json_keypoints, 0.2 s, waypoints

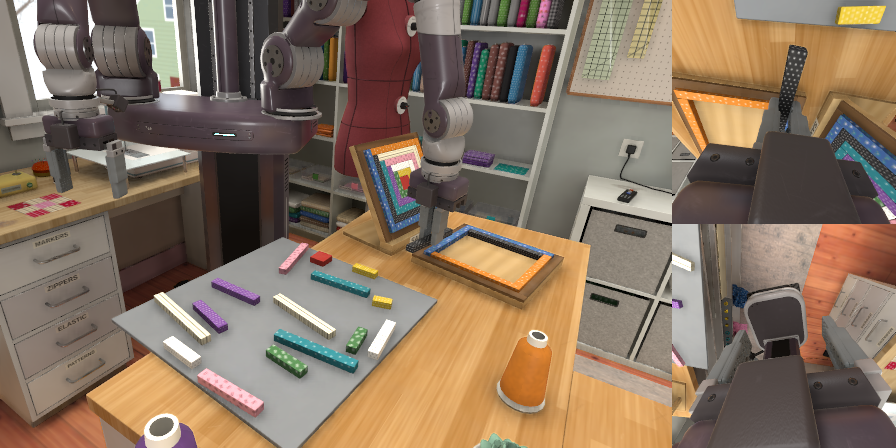R 332 -104 861, 0 0 -100, 0 -100 0, 94. L 214 497 788, -10 3 -99, -57 -82 3, 15. Base. Camera 967 407 1130, -90 -11 -41, -15 99 5
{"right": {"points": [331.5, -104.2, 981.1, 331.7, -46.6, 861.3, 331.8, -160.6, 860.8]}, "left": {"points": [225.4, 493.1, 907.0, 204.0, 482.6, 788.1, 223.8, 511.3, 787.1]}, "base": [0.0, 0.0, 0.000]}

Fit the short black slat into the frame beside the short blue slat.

{"right": {"points": [331.5, -103.9, 981.0, 331.9, -46.5, 861.2, 331.9, -160.5, 860.8]}, "left": {"points": [187.0, 534.3, 899.0, 169.8, 530.2, 779.9, 181.2, 546.7, 779.4]}, "base": [-0.2, 0.1, 0.000]}
